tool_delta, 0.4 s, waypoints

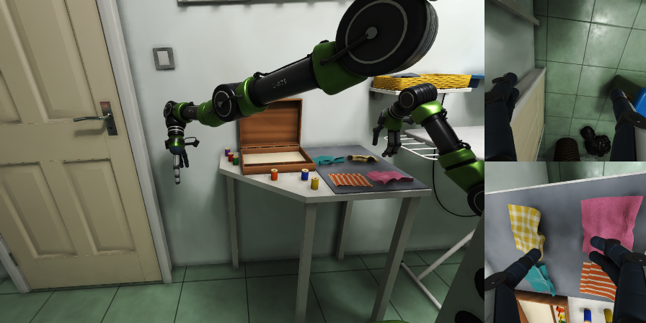R 535 316 848, -2 98 19, 6 19 -98, 69, tips 0 -43 146, 12 43 147, -12 41 147. L -259 382 826, 0 100 0, 7 0 -100, 126, tips 0 75 145, 12 -74 147, -12 -74 147. Base. Camera 1200, -1 39 92, 100 4 0

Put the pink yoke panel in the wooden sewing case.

R502517501497500499465t500519500i500481500m500482500 L500500500 B500500500
